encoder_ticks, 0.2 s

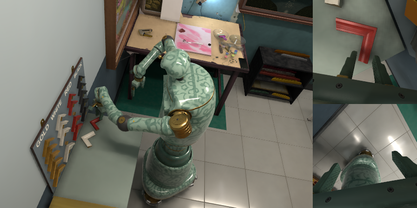R joints 29 83 -59 126 79 -74 103, 300 -378 -8, 0 1 -100, -56 -83 0, 110. L joints 75 -10 -78 52 87 -107 -46, 544 -61 39, 10 8 -99, 64 -77 0, 34. Torso joints 279. Base. Camera 322 1000 1389, -9 -67 -74, -99 0 12
2374,2996,1376,3483,2950,1206,3218,110,2896,1933,1164,2639,3037,829,1529,34,279,0,0,2048

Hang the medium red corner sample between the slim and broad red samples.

2373,2996,1376,3483,2950,1207,3218,110,2880,1923,1157,2610,3007,866,1502,34,279,0,0,2048
